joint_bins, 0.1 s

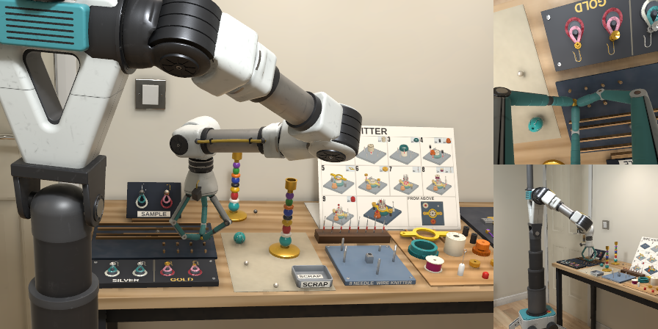R joints 48 46 -87 115 52 -82 8, 428 -177 17, -1 -5 -100, 44 90 -5, 7, tips 0 -12 166, 8 4 166, -8 4 167. Torso joints 522. Base. Camera -911 -409 720, 94 9 -33, 12 -99 7

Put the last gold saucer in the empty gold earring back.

125 132 124 138 122 126 131 7 128 128 128 128 128 128 128 128 128 128 128 128 128
